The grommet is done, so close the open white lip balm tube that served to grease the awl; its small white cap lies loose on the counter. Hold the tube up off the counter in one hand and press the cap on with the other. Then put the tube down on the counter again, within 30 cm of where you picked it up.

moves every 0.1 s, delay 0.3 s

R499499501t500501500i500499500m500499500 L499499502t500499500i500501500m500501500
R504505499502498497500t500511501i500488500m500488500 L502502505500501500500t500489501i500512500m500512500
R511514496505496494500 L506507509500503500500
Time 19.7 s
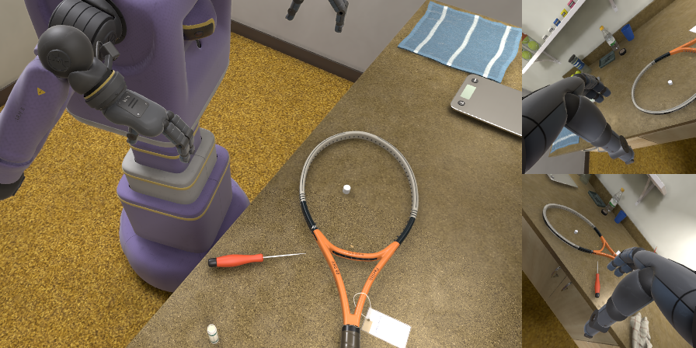C551 R460630376500600500595500470083t517489604i526592607m507592607e387640369 L531618449500600500405500531083t517511604i526408607m507408607e522587531

R519521495508494491500t500515501i500489500m500489500 L511511513500505500500t500485501i500511500m500511500
R525524496510493488500t500513500i500489500m500489500 L514514516500507500500t500487500i500511500m500511500
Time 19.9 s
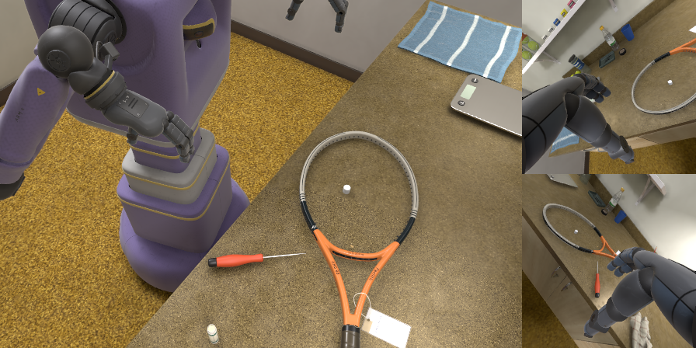C551 R460631376501600500595499470083t517490604i526591607m507591607e387640369 L531618449500600500405500531083t517510604i526409607m507409607e522587531

R531525499510493487500t500502500i500499500m500499500 L516517518499508500500t500498500i500501500m500501500
R537524501508493488500t500512500i500491500m500495500 L517519519499508500500t500488500i500509500m500505500
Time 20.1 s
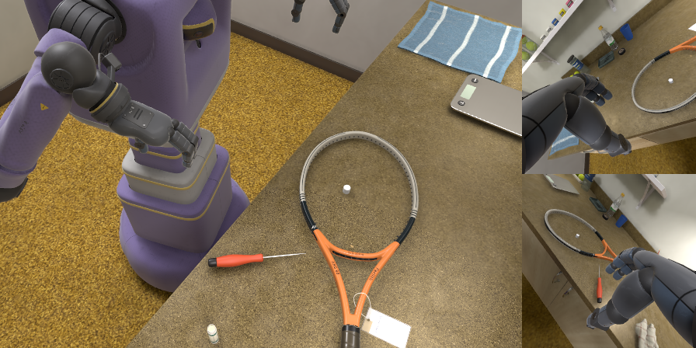C551 R464635374506600506596495474067t517499605i526582607m507582607e387644371 L533620451500600500406500534067t517501605i526418607m507418607e524588533

R541523505507492489500t500504500i500495500m500495500 L518520521500508500500t500496500i500505500m500505500
R543521508506493490500i500495500m500495500 L518520521500509500500i500505500m500505500
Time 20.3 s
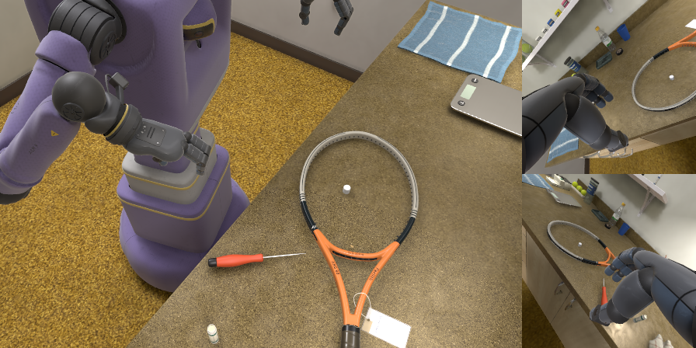C551 R470641374515598514597488478054t517507606i526576607m507576607e386650373 L536624455500600500408500539054t517493606i526424607m507424607e526591538

R544519510504494491500t500505499i500495499m500497499 L518520521500509500500t500495499i500505499m500503499
R544517511502494493500t501519497i500486497m500493499 L518520521500509500500t501481497i500514497m500507499
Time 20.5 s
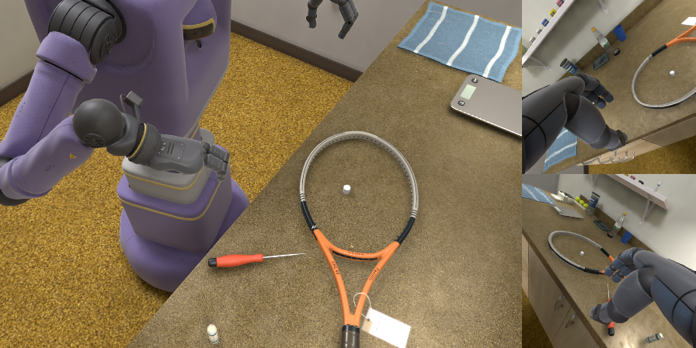C551 R479646374522595521597481483050t517510606i526575607m507575607e387653375 L541628459500600500410500545050t517490606i526425607m507425607e529594544

R544516513500494496500t500498500i500499500m500499500 L518520520500508500500t500502500i500501500m500501500
R543514514499495497500 L517519519500508500500
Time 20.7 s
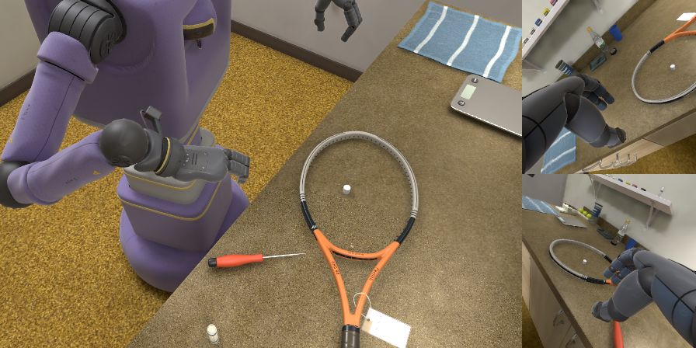C551 R489651375528592526596475487045t517511606i526571607m507571607e390654374 L545633463500600500414500551045t517489606i526429607m507429607e531598550

R541512513498496499500 L516518518500508500500
R539511514496496500500e544510499 L516517518500508500500
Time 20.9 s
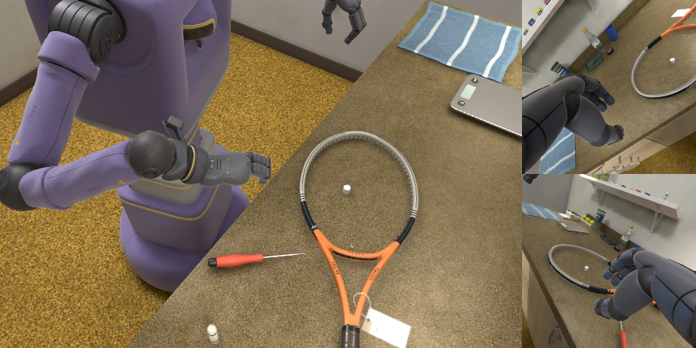C551 R499655378530591529595471491030t517521605i526566606m507566606e394653372 L549638467500600500418500557030t517479605i526434606m507434606e532601556

R539510514495496501500e548518506 L515517518500507500500
R542511516494496503500e554516509 L516518519500508500500
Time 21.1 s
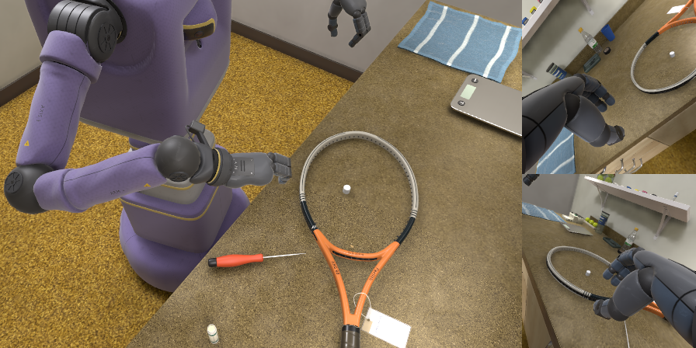C551 R508659380530591529595470495040t517513605i526569606m507569606e401650369 L553642471500600500421500561040t517487605i526431606m507431606e533605561

R544511518492496505500 L517520520500508500500
R546513519490495507500 L518520520500508500500
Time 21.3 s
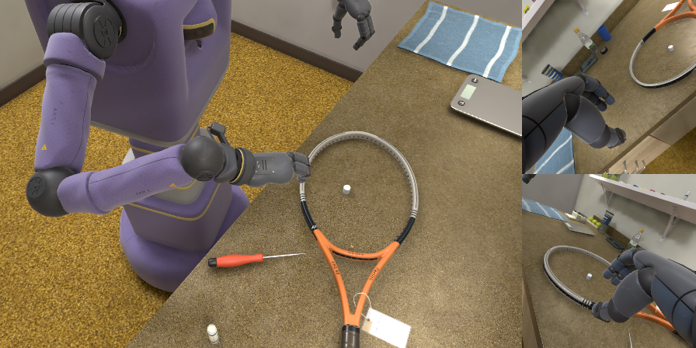C551 R517662383529592527596471499043t517511606i526570607m507570607e410652368 L556646475500600500425500566044t517489606i526430607m507430607e533608565

R544513519488495509500 L517518519499508500500
R540514518488495510500 L514516517499507500500
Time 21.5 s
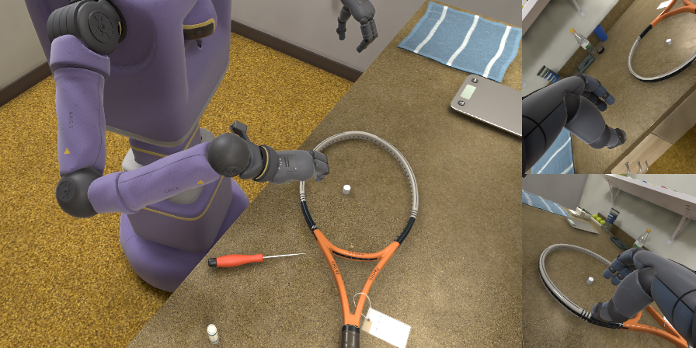C551 R526665386525594524596474503044t517510606i526570607m507570607e421656370 L560651479500600500429500571044t517490606i526430607m507430607e533611570

R533515515488495510500 L511513514500506500500
R523516511490494509500 L508509511500505500500
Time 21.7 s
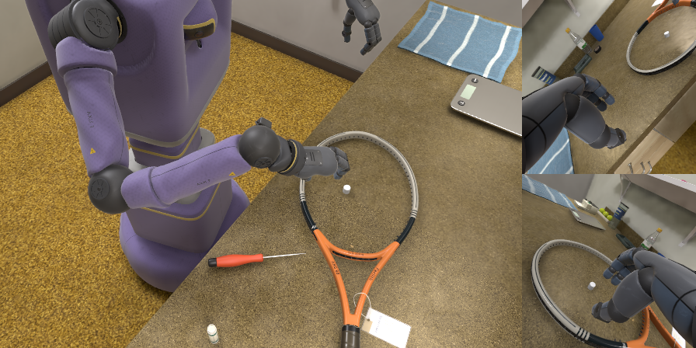C551 R537669390518597517598480509044t517510606i526570607m507570607e434657373 L564655483500600500434500575044t517490606i526430607m507430607e532614573

R514514507492494507500 L506507509500504500500
R505508503 L503503504
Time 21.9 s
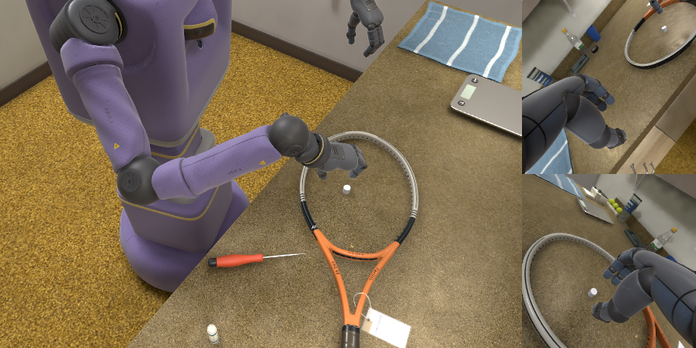C551 R545672393509599509598490514044t517510606i526570607m507570607e446656377 L567659486500600499437500578044t517490606i526430607m507430607e532616577

R500502501499499501500 L500500501
hold
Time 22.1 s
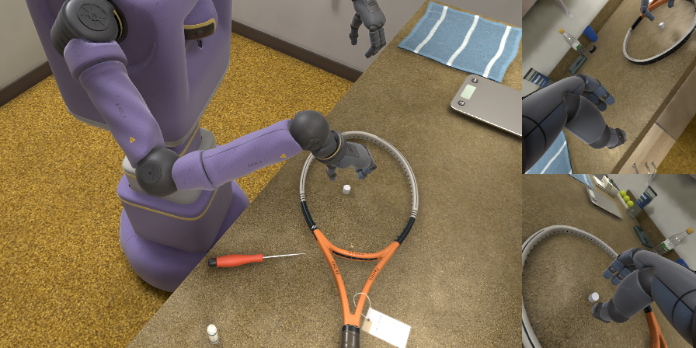C551 R550676395502600502598498519044t517510606i526570607m507570607e455654381 L569661489500600500440500580044t517490606i526430607m507430607e531618578

hold
hold
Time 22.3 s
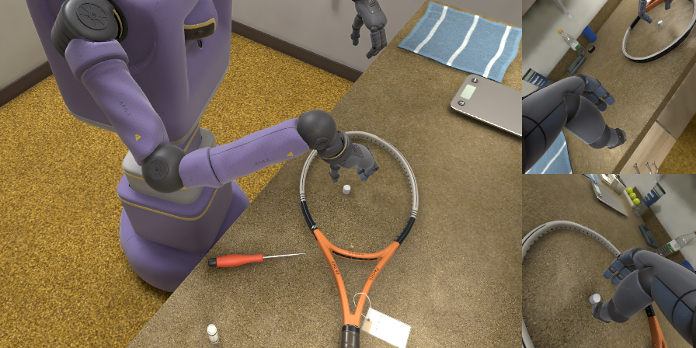C551 R550678395500600500598500521044t517510606i526570607m507570607e457654382 L570662489500600500441500581044t517490606i526430607m507430607e531619579

hold
R498498500 L498498500
R498497500 L498497500
hold
R499498501
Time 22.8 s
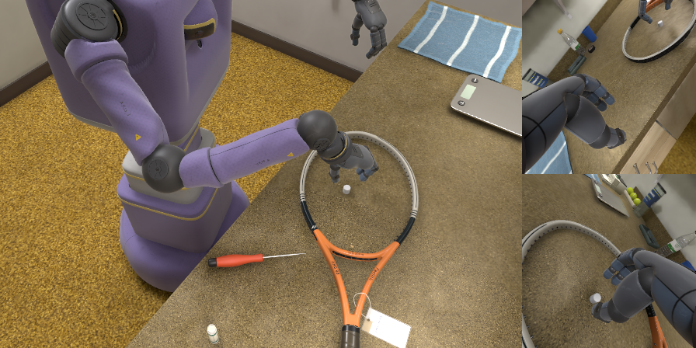C551 R550678396500600500598500521044t517510606i526570607m507570607e457654382 L570662489500600500441500581044t517490606i526430607m507430607e531619579

hold
hold
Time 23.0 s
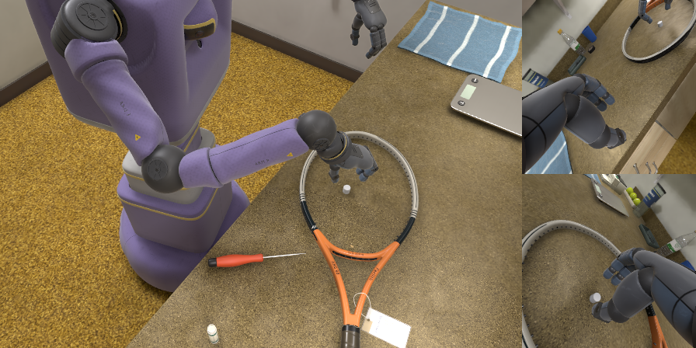C551 R550678395500600500598500521044t517510606i526570607m507570607e457654382 L570662489500600500441500581044t517490606i526430607m507430607e531619579

R499506500
R500513499t500505500i500495500m500495500
R500516499
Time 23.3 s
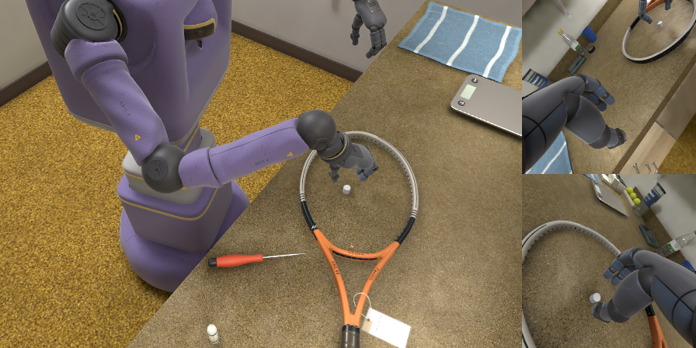C551 R550678395500600500598500521044t517510606i526570607m507570607e457654382 L570662489500600500441500581044t517490606i526430607m507430607e531618579

R499514499i500495500m500495500
R499511500t500504500i500495500m500495500
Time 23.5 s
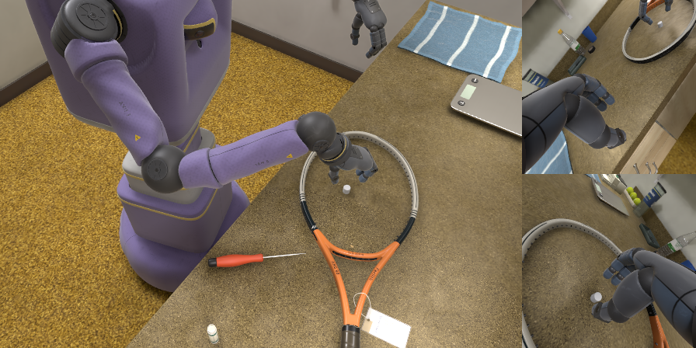C551 R550680395500600500598500521044t517510606i526570607m507570607e457654382 L570662489500600500441500581044t517490606i526430607m507430607e531618579

R499508500t500504500i500495500m500495500
R499504500t500504500i500495500m500495500
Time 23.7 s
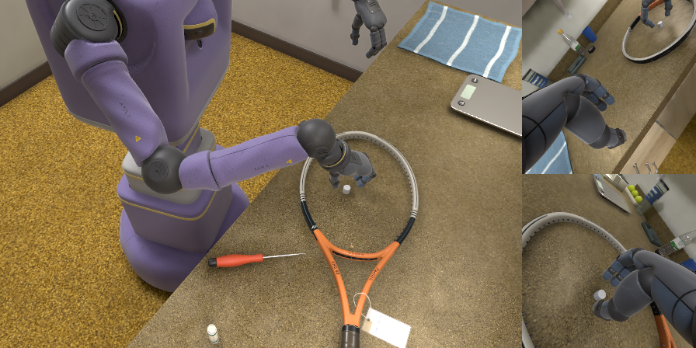C551 R550684395500600500598500521036t517514606i526566607m507566607e457655383 L570662489500600500441500581044t517490606i526430607m507430607e531618579

R499500500t500504500i500495500m500495500
Rt500504500i500495500m500495500
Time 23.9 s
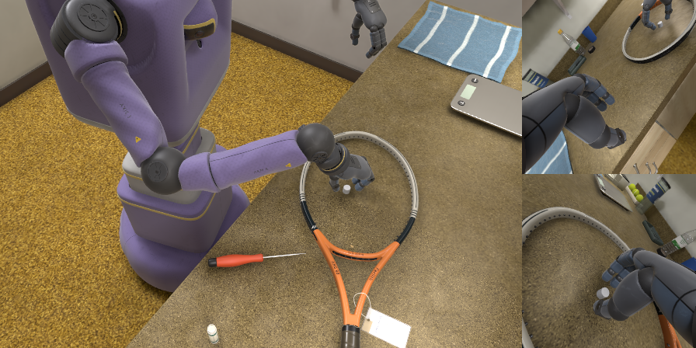C551 R551686395500600500598500521032t517516606i526563607m507563607e456656383 L570662489500600500441500581044t517490606i526430607m507430607e531618579

Rt500504500i500495500m500495500
Rt500504500i500495500m500495500
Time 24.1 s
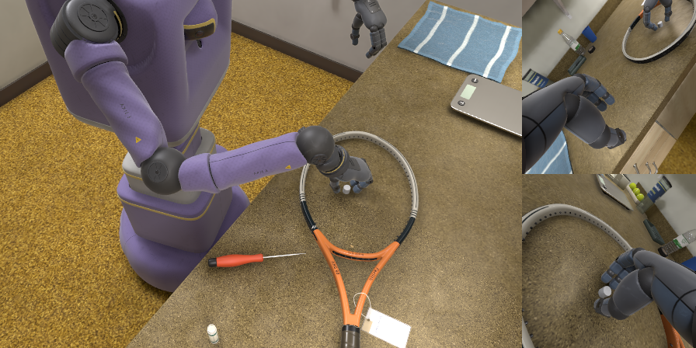C551 R550687395500600500598500521028t517518606i526561607m507561607e456657384 L570662489500600500441500581044t517490606i526430607m507430607e531618579

Rt500505500i500495500m500495500
Ri500495500m500495500
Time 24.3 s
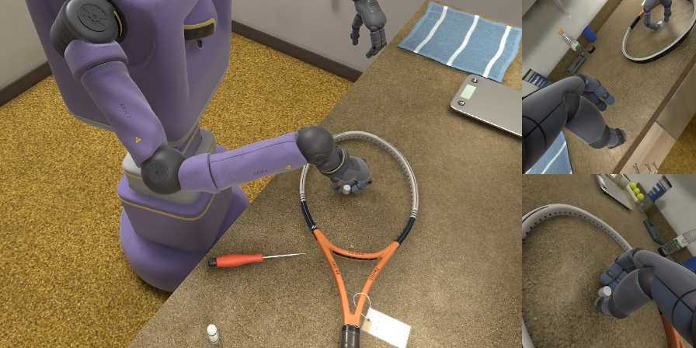C551 R551687395500600500598500521021t517520606i526557607m507557607e456657384 L570662489500600500441500581044t517490606i526430607m507430607e531618579

Rt500505500i500495500m500495500
Rt500505500i500495500m500495500
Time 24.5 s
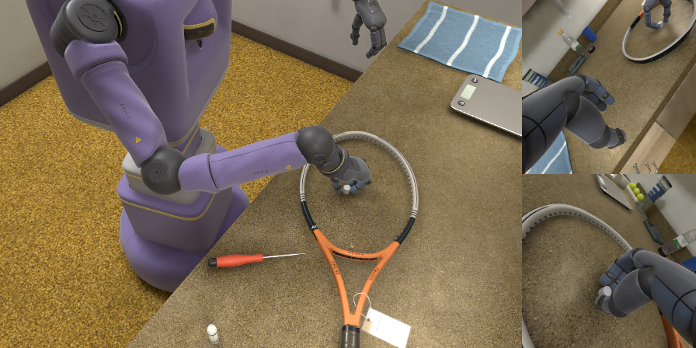C551 R551687395500600500598500521016t517522606i526554607m507554607e456657384 L570662489500600500441500581044t517490606i526430607m507430607e531618579

Rt499500500i500494500m500500499
Rt500503499i500498499m500499499
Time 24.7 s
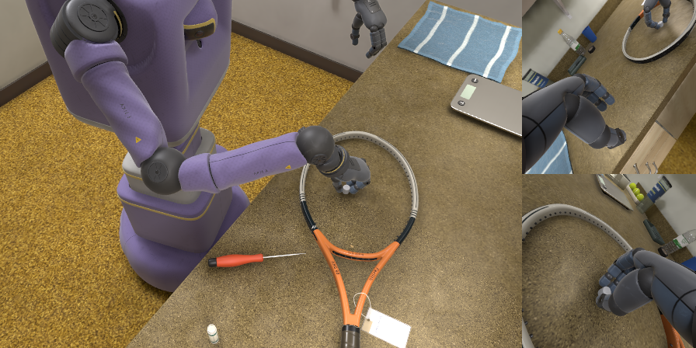C551 R551687395500600500598500521011t517525606i526551607m507551607e456657384 L570662489500600500441500581044t517490606i526430607m507430607e531618579

R499499501t500507498i500496498m500498499
Rt501512497i500494497m500497498
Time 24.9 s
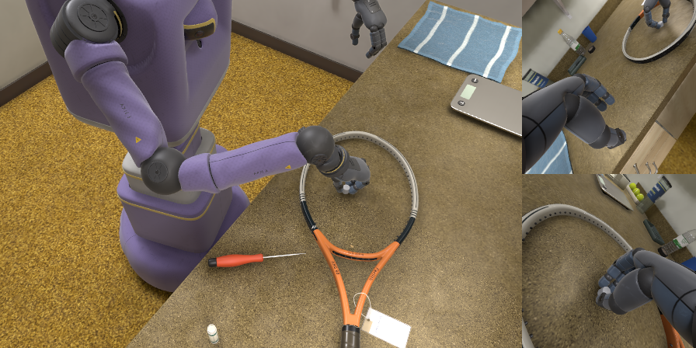C551 R551687395500600500598500521009t517525606i526549607m507549607e456657384 L570662489500600500441500581044t517490606i526430607m507430607e531618579

Rt500512497i500493497
Ri500492497m500496498
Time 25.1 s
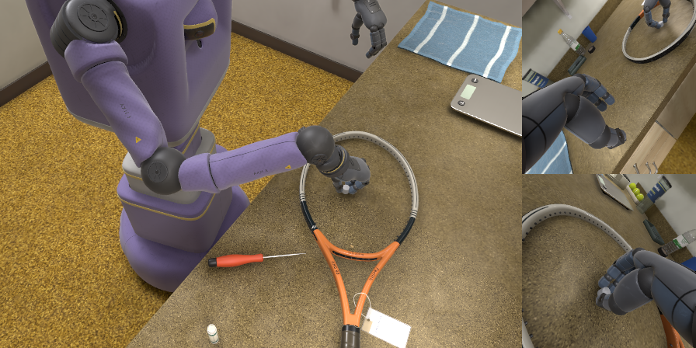C551 R551687395500600500598500521009t517525606i526549607m507549607e456657384 L570662489500600500441500581044t517490606i526430607m507430607e531618579

Rt500509497i500493497
Rt500507498i500494498m500497499
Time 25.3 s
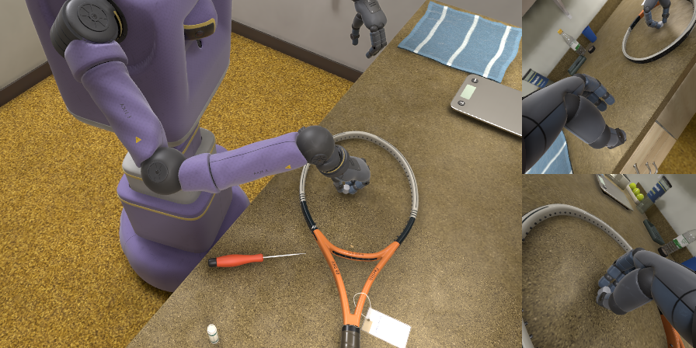C551 R551687395500600500598500521007t517527606i526549607m507549607e456657384 L570662489500600500441500581044t517490606i526430607m507430607e531618579

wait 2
R500491504
R501483508500499500500
R503479516
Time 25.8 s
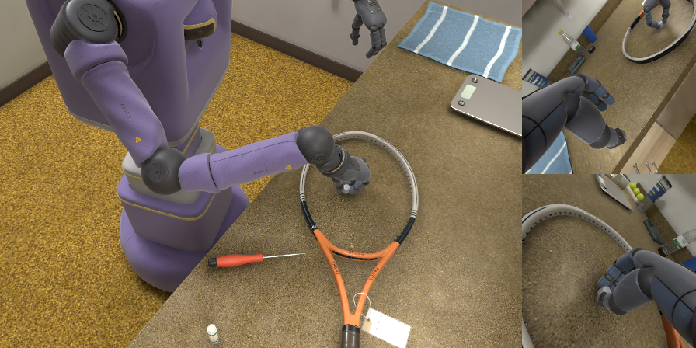C551 R551687395500600500598500521007t517526606i526549607m507549607e456657384 L570662489500600500441500581044t517490606i526430607m507430607e531618579

R505480525500498500500
R507482534
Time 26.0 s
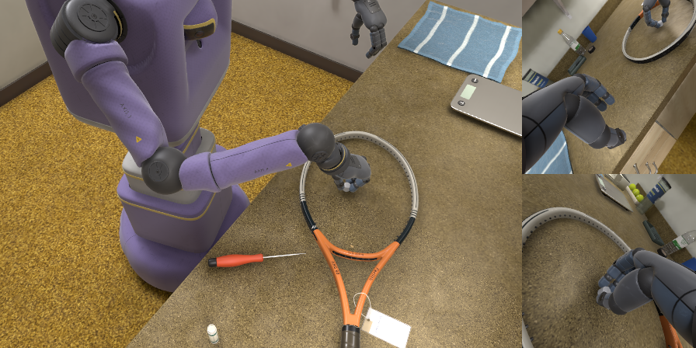C551 R551685396500600500598500521007t517526606i526549607m507549607e456657384 L570662489500600500441500581044t517490606i526430607m507430607e531618579

R509484540500498500500
R511486546500497499500
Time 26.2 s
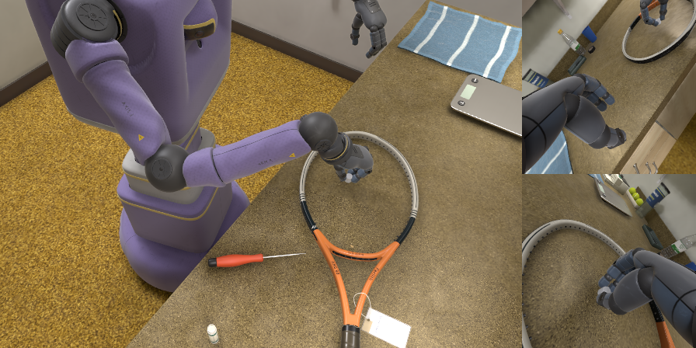C551 R552680400500600500597500522007t517526606i526549607m507549607e458655384 L570662489500600500441500581044t517490606i526430607m507430607e531618579

R512490550500497500500
R513494552500497500500
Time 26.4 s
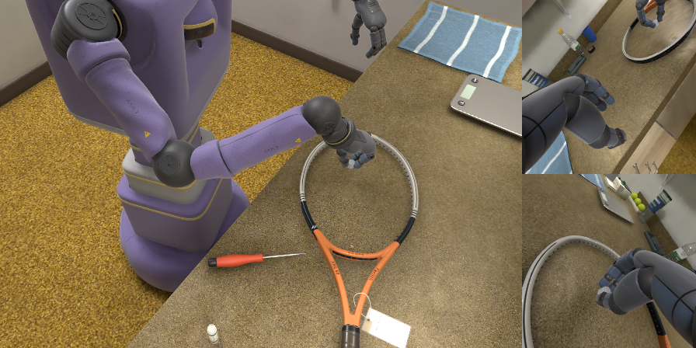C551 R554677408500600500597500524007t517526606i526549607m507549607e462655386 L570662489500600500441500581044t517490606i526430607m507430607e531618579

R512499552500497500500
R512503551500497499500
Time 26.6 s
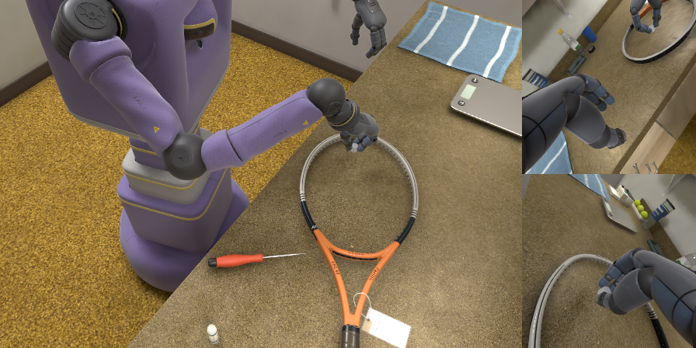C551 R557675418500600500597500526007t517526606i526549607m507549607e466654390 L570662489500600500441500581044t517490606i526430607m507430607e531618579

R511507547500497499500
R509511541500497500500
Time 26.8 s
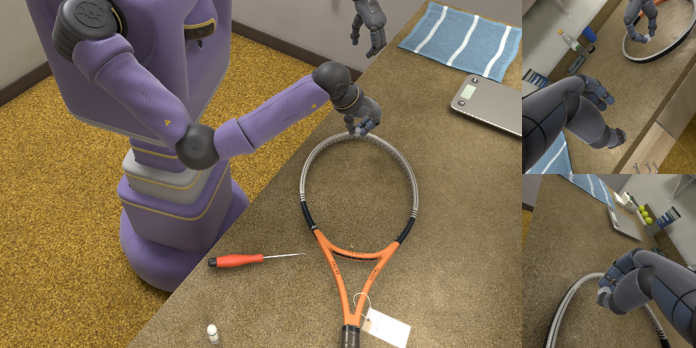C551 R559674426500600500596500528007t517526606i526549607m507549607e471654396 L570662489500600500441500581044t517490606i526430607m507430607e531618579

R508514532500498500500
R505517523
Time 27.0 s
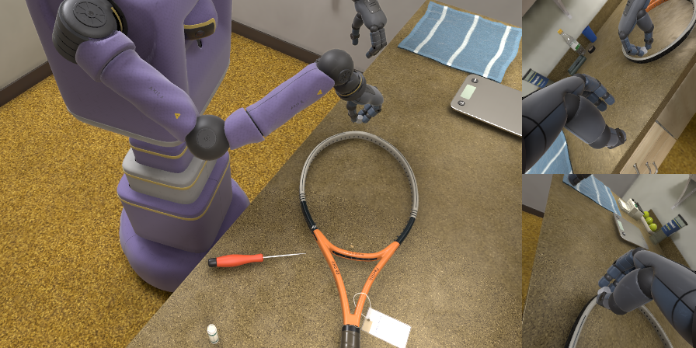C551 R563675440500600500595500531007t517526606i526549607m507549607e476654403 L570662489500600500441500581044t517490606i526430607m507430607e531618579

R503518515500499499500
R501515508500498499500
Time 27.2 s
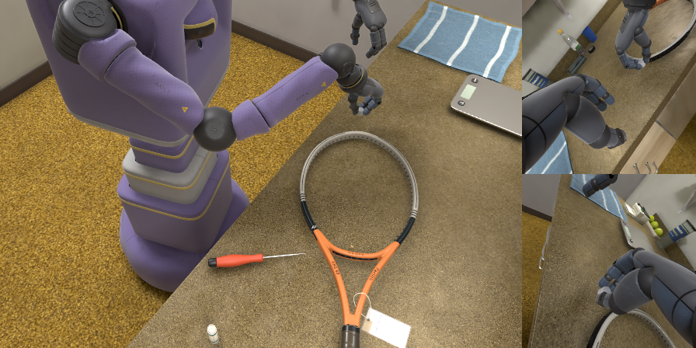C551 R565678449499600500595501532007t517526606i526549607m507549607e479654409 L570662489500600500441500581044t517490606i526430607m507430607e531618579

R499511503t499506499i500496498m500498499
R498505500t500502500i500499500m500499500
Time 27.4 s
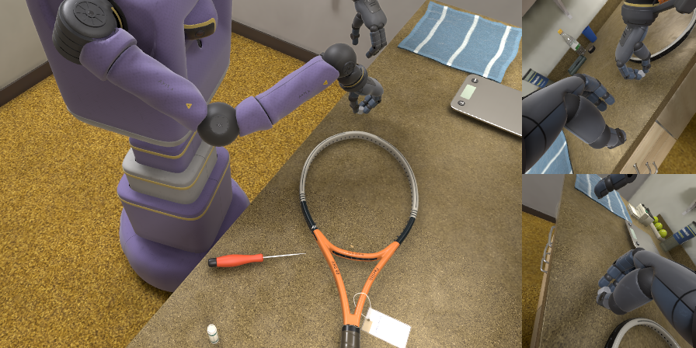C551 R567683453500600500594501533007t517526606i526549607m507549607e480655413 L570662489500600500441500581044t517490606i526430607m507430607e531618579

Rt500499500i500501500m500501500
Rt500497500i500503500m500503500
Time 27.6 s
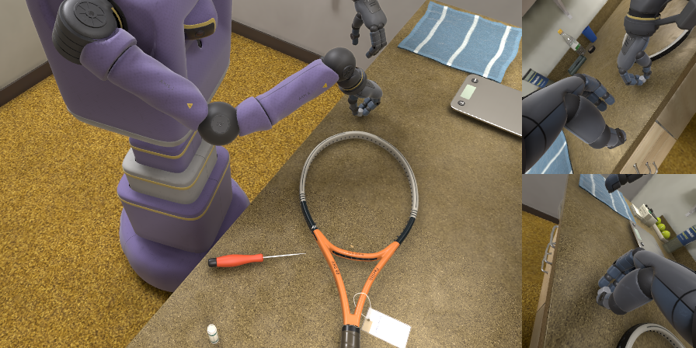C551 R567686455500600500594500534007t517526606i526549607m507549607e480656415 L570662489500600500441500581044t517490606i526430607m507430607e531618579

R499499500t500495500i500505500m500505500
Rt500488499i500513499m500515499
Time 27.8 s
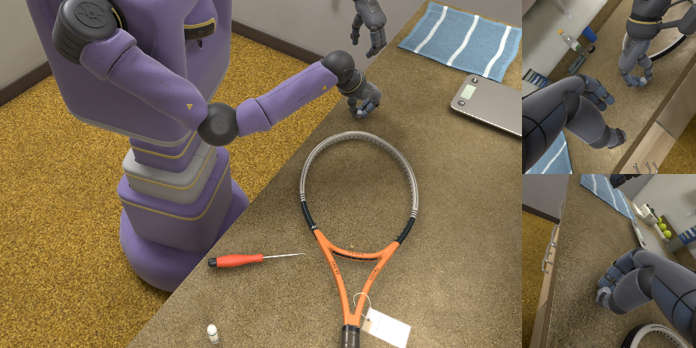C551 R567687455500600500594500534008t517525606i526549607m507549607e479657415 L570662489500600500441500581044t517490606i526430607m507430607e531618579

Rt500493499m500512499
Rt500497500
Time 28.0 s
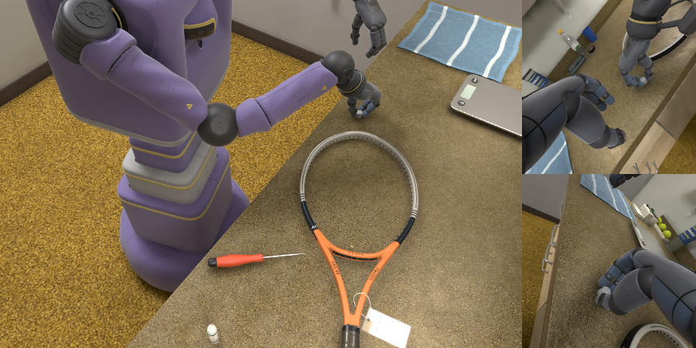C551 R567687455500600500594500534012t517524606i526551607m507551607e479657415 L570662489500600500441500581044t517490606i526430607m507430607e531618579

Ri500502500m500502500
hold
